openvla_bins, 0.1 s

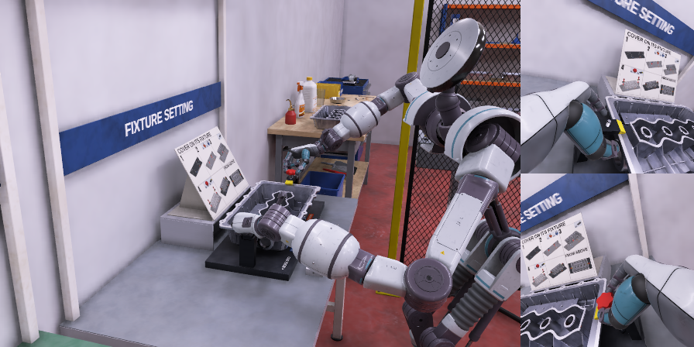R 143 -13 2203, -37 80 -48, -89 -16 43, 20, tips 22 30 153, 23 84 155, 9 56 79. L -26 194 1654, 17 37 91, 97 12 -23, 40, tips 21 -17 153, 22 -101 154, 9 -54 92. Base. Camera 832, 1 -95 -30

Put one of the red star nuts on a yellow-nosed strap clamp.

128 128 128 128 131 129 9 128 128 128 128 128 128 128 128 128 128 128 128 128 128 128 86 128 128 128 128 128 128 128 128 128 128 128 128
